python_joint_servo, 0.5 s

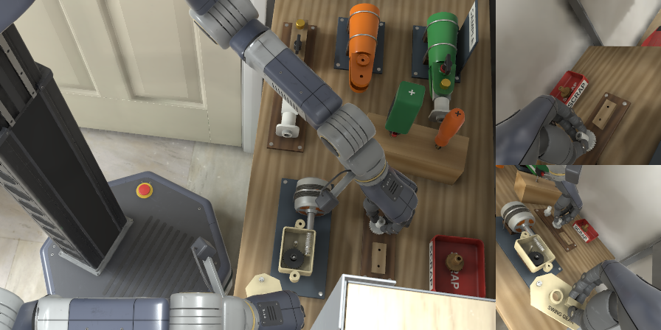R joints 67 20 -89 100 30 -64 -16, 440 -92 920, 0 0 -100, 76 65 0, 7, tips 15 34 124, 23 56 125, 7 57 125, -10 43 56, -22 42 51. L joints 45 22 -69 81 8 -55 21, 532 158 868, 0 0 -100, -100 9 0, 5, tips 15 -37 124, 21 -59 126, 4 -54 125, -13 -51 122, -28 -53 109. Torso joints 719. Base. Camera 484 -277 1935, -18 36 -91, 89 46 1
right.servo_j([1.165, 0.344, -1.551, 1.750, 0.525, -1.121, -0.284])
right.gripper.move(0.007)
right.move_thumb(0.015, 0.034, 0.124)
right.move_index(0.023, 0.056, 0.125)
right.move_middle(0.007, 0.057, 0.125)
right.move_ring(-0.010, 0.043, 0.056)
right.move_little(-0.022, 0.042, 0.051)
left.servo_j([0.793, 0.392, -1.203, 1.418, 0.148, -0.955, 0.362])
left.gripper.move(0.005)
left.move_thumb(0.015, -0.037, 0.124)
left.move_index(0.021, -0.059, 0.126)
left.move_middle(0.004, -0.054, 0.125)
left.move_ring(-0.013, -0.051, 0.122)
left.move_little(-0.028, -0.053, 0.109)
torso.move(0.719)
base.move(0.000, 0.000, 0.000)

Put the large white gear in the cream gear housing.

right.servo_j([1.167, 0.344, -1.552, 1.752, 0.525, -1.123, -0.283])
right.gripper.move(0.000)
right.move_thumb(0.018, 0.049, 0.119)
right.move_index(0.022, 0.048, 0.122)
right.move_middle(0.006, 0.049, 0.122)
left.servo_j([0.808, 0.433, -1.209, 1.600, 0.190, -1.139, 0.359])
left.gripper.move(0.000)
left.move_thumb(0.016, -0.048, 0.121)
left.move_index(0.020, -0.050, 0.123)
left.move_middle(0.004, -0.051, 0.123)
left.move_little(-0.028, -0.054, 0.110)
